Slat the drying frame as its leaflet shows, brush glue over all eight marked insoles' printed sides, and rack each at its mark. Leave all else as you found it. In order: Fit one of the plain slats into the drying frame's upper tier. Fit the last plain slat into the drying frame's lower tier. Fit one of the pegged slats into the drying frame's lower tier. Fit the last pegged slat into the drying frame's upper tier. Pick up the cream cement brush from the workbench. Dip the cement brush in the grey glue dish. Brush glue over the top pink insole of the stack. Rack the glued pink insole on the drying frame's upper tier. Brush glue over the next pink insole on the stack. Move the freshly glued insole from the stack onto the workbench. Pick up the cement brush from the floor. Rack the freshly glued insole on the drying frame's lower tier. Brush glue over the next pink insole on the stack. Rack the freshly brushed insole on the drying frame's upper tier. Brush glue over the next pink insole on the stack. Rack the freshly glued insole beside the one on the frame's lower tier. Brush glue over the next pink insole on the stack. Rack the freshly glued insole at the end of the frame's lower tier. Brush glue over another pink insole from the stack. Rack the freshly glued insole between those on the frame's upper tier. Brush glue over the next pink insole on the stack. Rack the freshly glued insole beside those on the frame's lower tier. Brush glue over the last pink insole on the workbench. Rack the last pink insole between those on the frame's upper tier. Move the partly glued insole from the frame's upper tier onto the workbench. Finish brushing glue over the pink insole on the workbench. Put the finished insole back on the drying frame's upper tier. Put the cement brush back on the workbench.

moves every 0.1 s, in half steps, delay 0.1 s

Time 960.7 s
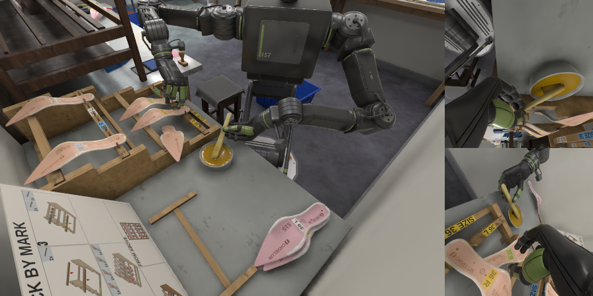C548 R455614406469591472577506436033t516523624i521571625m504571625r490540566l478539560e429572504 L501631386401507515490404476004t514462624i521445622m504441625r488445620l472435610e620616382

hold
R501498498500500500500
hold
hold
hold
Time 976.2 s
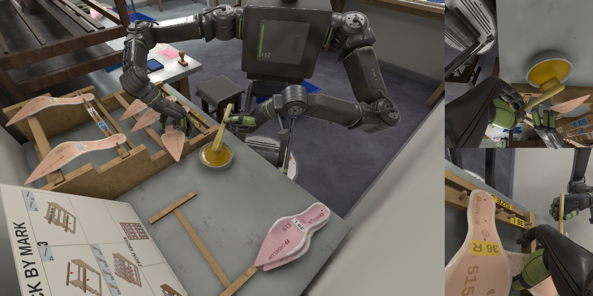C548 R457638393497597474598508519067t512503625i521586625m504585625r490540566l478539560e424582469 L502620385401507514490404475004t514462624i521445622m504441625r488445620l472435610e619611379

hold
hold
hold
hold
hold
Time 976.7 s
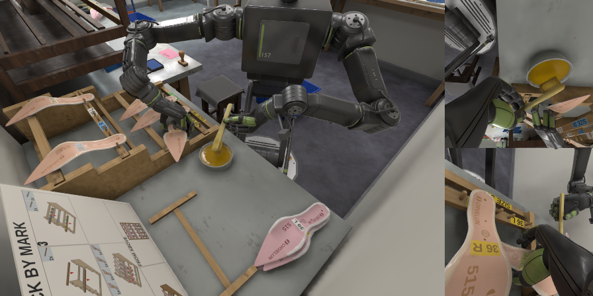C548 R457638393497597474598508519057t514513625i521586625m504585625r490540566l478539560e424582469 L502620385401507514490404475004t514462624i521445622m504441625r488445620l472435610e619611379

hold
hold
hold
hold
hold
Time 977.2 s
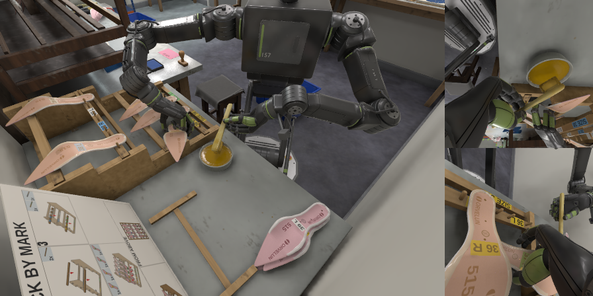C548 R457638393497597474598508519057t514514625i521586625m504585625r490540566l478539560e424582469 L502620385401507514490404475004t514462624i521445622m504441625r488445620l472435610e619611379

hold
hold
hold
hold
hold
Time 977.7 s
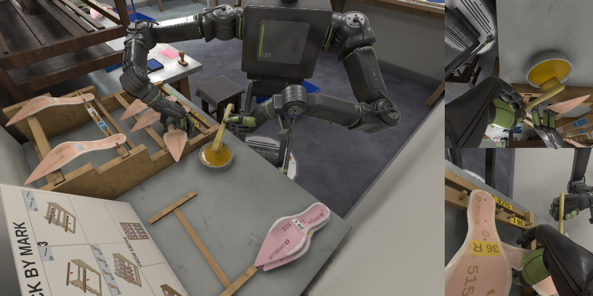C548 R457638393497597474598508519057t514514625i521586625m504585625r490540566l478539560e424582469 L502620385401507514490404475004t514462624i521445622m504441625r488445620l472435610e619611379

hold
hold
hold
hold
hold
